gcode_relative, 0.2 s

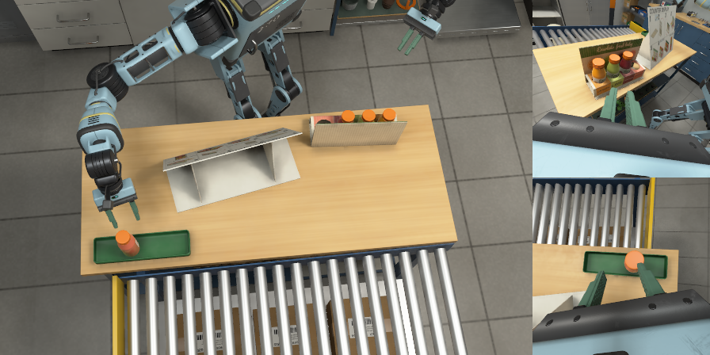R 316 -779 196, 48 -17 -86, -33 -94 0, 55. L 441 235 220, 18 -87 -46, -98 -18 -3, 16. Base. Camera 967 -844 1897, -27 25 -93, 65 76 2

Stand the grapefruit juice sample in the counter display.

T1 G91 G1 X-4.1 Y-21.4 Z-11.4 A0.3 B-0.3 C-0.3 S55.3
